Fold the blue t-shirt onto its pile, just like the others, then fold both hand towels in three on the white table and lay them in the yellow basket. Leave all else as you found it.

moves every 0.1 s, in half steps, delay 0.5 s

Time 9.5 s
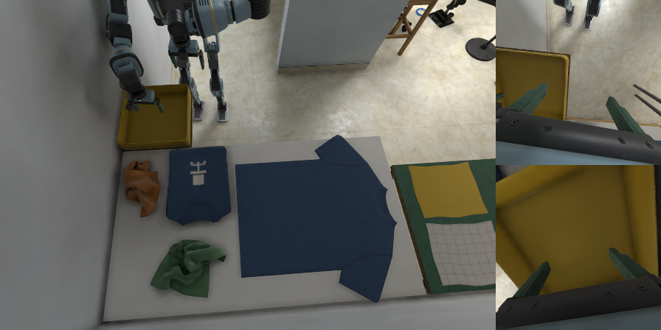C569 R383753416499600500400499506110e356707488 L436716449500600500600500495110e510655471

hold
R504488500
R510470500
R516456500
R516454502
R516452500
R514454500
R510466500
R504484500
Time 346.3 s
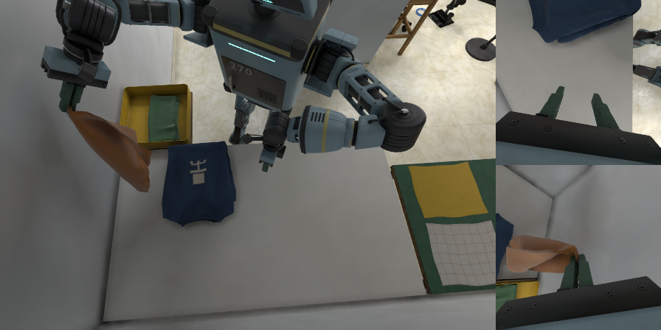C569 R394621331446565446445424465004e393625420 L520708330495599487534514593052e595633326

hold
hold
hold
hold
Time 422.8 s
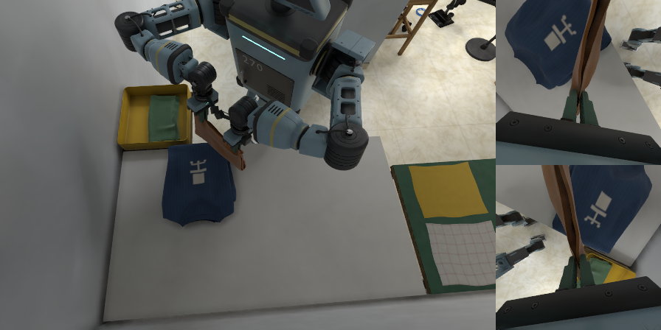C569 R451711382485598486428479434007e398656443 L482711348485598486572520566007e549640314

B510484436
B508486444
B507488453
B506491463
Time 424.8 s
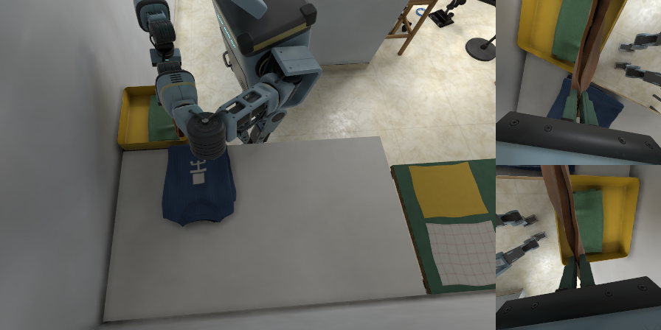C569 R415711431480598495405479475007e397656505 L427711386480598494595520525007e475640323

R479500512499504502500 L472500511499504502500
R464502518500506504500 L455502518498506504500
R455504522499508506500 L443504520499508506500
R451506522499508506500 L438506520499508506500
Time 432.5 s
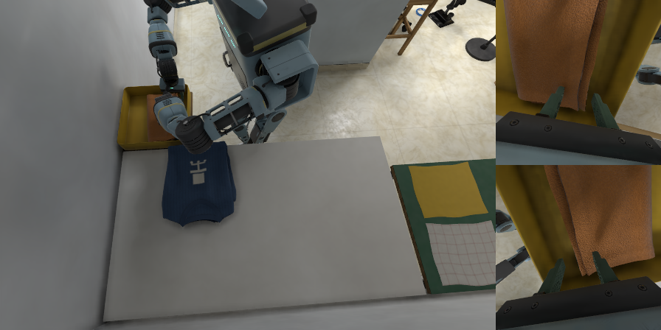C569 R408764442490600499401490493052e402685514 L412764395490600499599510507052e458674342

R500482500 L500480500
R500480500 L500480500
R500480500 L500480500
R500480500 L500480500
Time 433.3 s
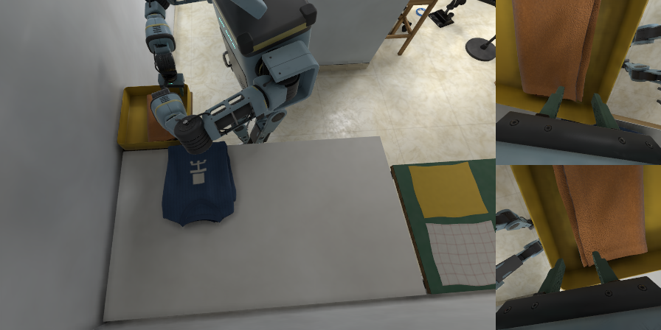C569 R410756442493600499401493492052e401681515 L413756395493600500599507507052e459670340

hold
R500500500
hold
R501496498500500500540 L500496500498500499540
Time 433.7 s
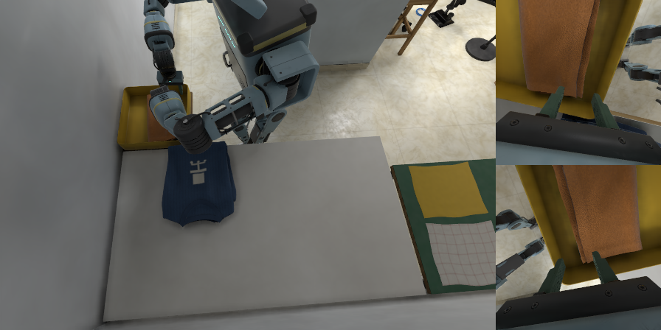C569 R410752442493600499401493492052e401679516 L413752395493600500599507507052e459667339

R503482499500500500540 L503482499498498499540
R504462502500500500540 L504464497500496500540
R505442503501498498540 L509442496500496500535e507458486
R510428503501496498528 L514428494500494500500
R512426504e495456506 L520426492500494500500
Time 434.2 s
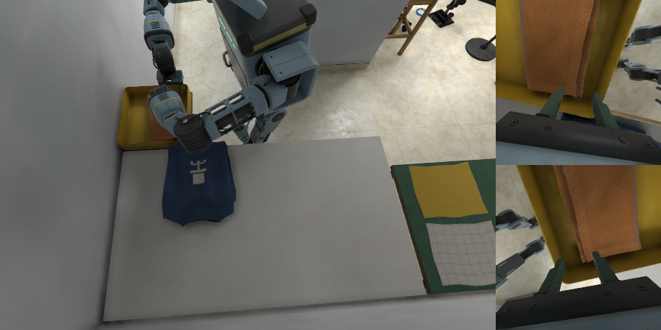C569 R410752442493600499401493492052e401679516 L413752395493600500599507507053e459667339

R513432506500498500500 L523432489499492497500
R513438509500496500500 L527438487499492497500
R515442510500494500500 L530444486500490500500
R515446514502494501500 L536446482500490500500
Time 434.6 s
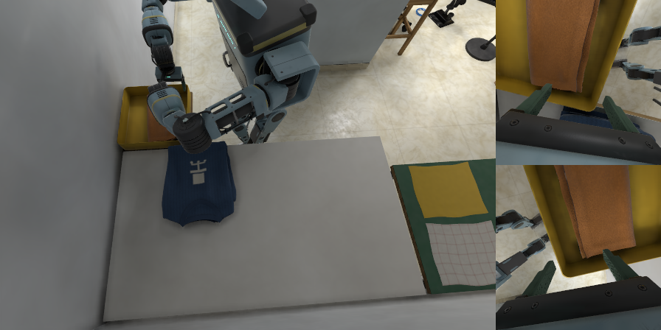C569 R411742442493600499401493491104e400674517 L415742395493600499599507510109e460659336

R516448517502494501500 L542448479500488500500
R518450522500494500500 L548450475500488500500
R520454528500494500500 L554454473500490500500
R520456532500494500500 L560456470500490500500
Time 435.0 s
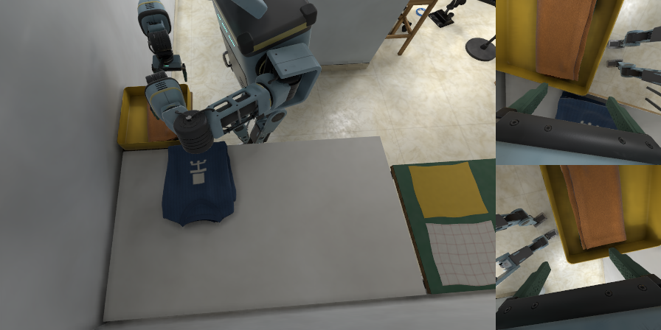C569 R414728444493600499401493489110e399666519 L420728392494600499599507516109e465651331

R521460535500494500500 L564460467500488500500e555468463
R521464538502494501500 L568464463497488501500
R523468539502494501500 L571468462498490499500
R520478532500496500500 L561476468500492500500
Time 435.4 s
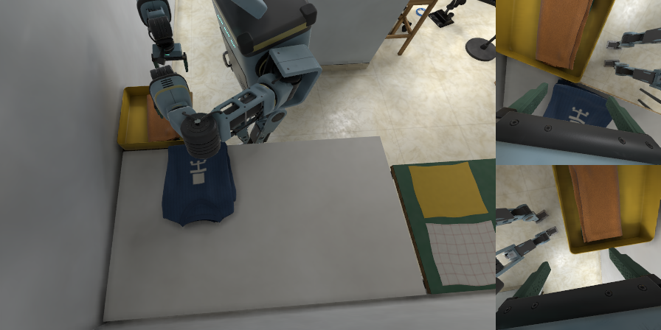C569 R417718447493600499401493485110e400662522 L428718388493600498597507523109e471645325

R514486525500496500500 L545486478500494500500
R507494513500498500500 L524494488
hold
hold
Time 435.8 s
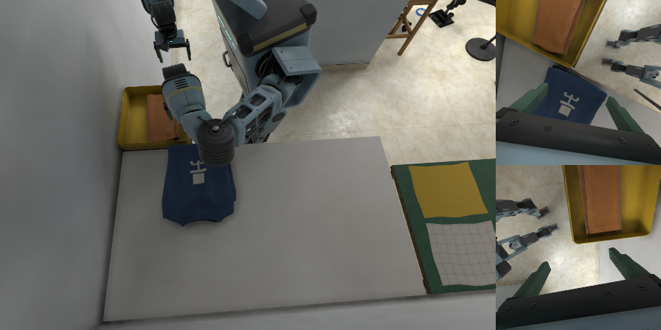C569 R422709454492600498402492480110e402657529 L442709381492600497595508531109e483639317

hold
hold
hold
L500500500500498500500
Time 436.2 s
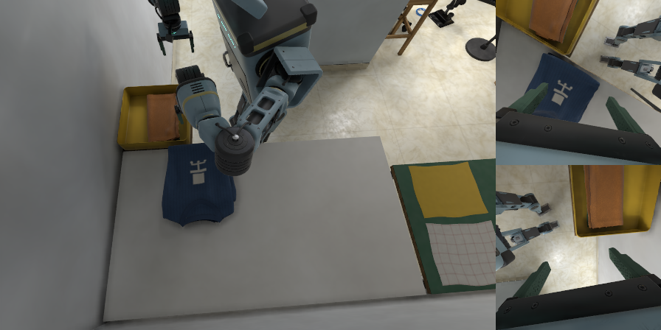C569 R425705460492600498403492478110e404655534 L452705376492600497593509535109e493638311

hold
hold
hold
hold
hold
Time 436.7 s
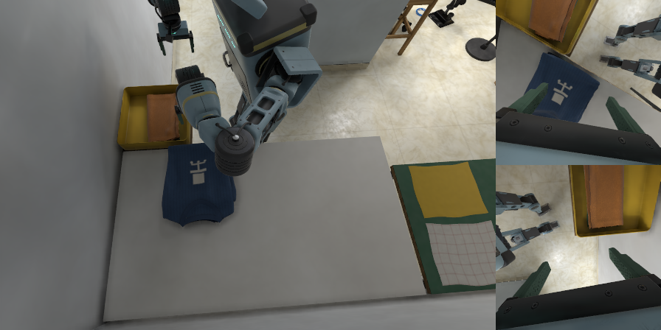C569 R425705460492600498403492478110e404655533 L452705376492600497593508535109e492638311

hold
hold
hold
hold
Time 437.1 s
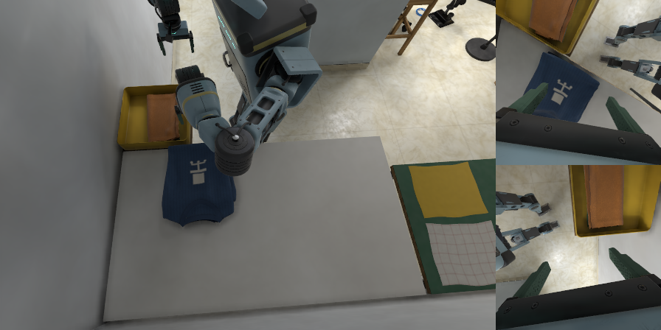C569 R425705460492600498403492478110e404655533 L452705376492600497593508536109e492638311

hold
hold
hold
hold
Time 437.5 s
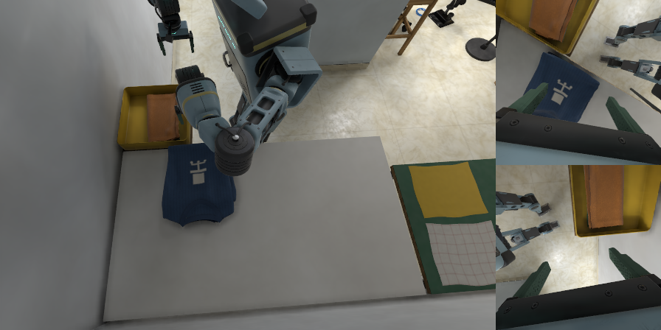C569 R425705460492600498403492478110e404655533 L452705376492600497593508536109e492638311

done
